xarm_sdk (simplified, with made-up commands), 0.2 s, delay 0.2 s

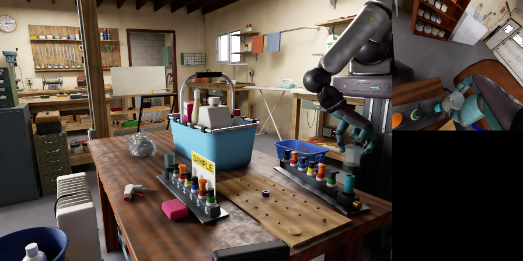R 406 186 189, 0 0 -100, -62 79 0, 36, tips 15 21 124, 23 72 125, 6 71 125, -10 42 56, -22 42 51. Base. Camera 1165 652 435, -44 -87 -22, -89 45 -3
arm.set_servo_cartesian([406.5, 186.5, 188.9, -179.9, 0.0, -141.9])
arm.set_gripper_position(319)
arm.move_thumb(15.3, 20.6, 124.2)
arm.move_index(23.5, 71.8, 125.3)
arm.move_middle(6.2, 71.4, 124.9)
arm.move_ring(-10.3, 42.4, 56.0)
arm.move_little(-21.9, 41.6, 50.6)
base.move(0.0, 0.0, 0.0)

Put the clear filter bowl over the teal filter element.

arm.set_servo_cartesian([406.8, 186.6, 178.0, -179.9, 0.0, -142.0])
arm.set_gripper_position(186)
arm.move_thumb(16.2, 33.7, 121.8)
arm.move_index(22.9, 64.2, 123.3)
arm.move_middle(6.4, 64.1, 122.9)
arm.move_ring(-10.6, 42.6, 56.0)
arm.move_little(-21.1, 40.7, 51.0)
base.move(-0.1, 0.0, 0.0)
